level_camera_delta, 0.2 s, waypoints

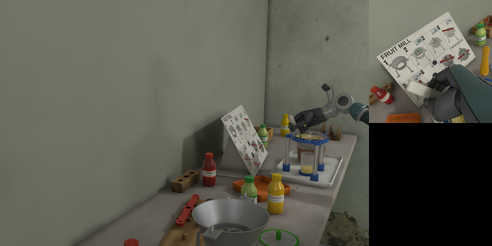R 449 327 1478, -77 55 -31, -32 9 94, 0, tips 15 40 121, 23 56 124, 4 54 122, -9 30 83, -21 39 94. Base. Camera 540, 0 20 98, 100 1 0

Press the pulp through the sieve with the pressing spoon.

R516503504499500503500t503521490i497488495m501494497r501505508l501501501 B500500500
